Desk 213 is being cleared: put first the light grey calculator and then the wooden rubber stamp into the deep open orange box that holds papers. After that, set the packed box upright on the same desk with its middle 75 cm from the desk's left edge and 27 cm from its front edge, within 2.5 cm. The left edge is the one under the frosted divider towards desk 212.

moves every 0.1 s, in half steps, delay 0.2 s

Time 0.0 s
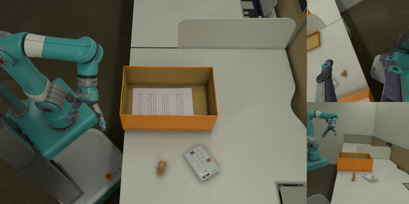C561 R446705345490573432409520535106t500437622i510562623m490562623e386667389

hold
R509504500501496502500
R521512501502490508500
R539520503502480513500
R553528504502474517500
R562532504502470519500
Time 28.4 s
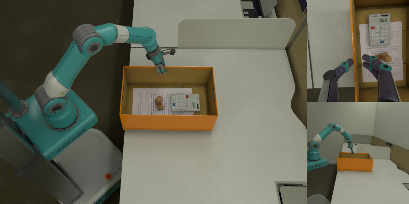C561 R512773447534594499497500400019t500483622i510516623m490516623e443688417

R502508499m500493498
Rt500507498i500495499m500495499
Rt500492504i500507503m500505503
Rt500491505i500508504m500507504
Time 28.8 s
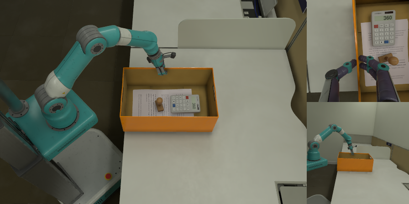C561 R512778447534594499497500400001t500492618i510508620m490508620e445690418

Rt500496503i500503502m500503502
Rt500512495i500490496m500491497
Rt500525486i500479490m500481491
Rt500503501i500496501m500497501
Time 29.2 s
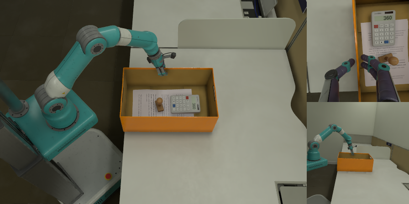C561 R512778447534594499497500400013t500486622i510513623m490513623e445690418

Rt500499501i500501501m500501501
Rt500510495i500493497m500493497
Rt500521487i500484491m500484491
Rt500522485i500483490m500482490
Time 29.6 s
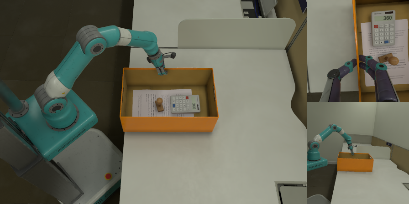C561 R512777447534594499497500400001t500492621i510507623m490508622e445690418

Rt500522486i500482491m500482491
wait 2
R502500481
R505500460
R510500438
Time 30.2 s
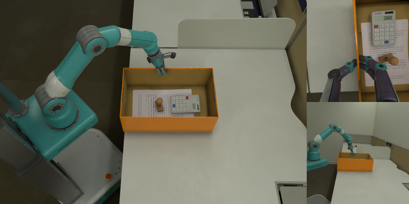C561 R512778447534594499497500400000t500494620i510506622m490506621e445690418

R512500423
R512498414
R514500409
R515500406
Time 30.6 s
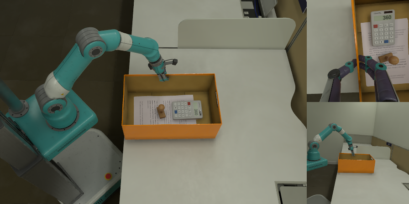C561 R514778436534594499497500400000t500494620i510506621m490506621e446688412

R514500405
R512500405
R513500407
R515500406
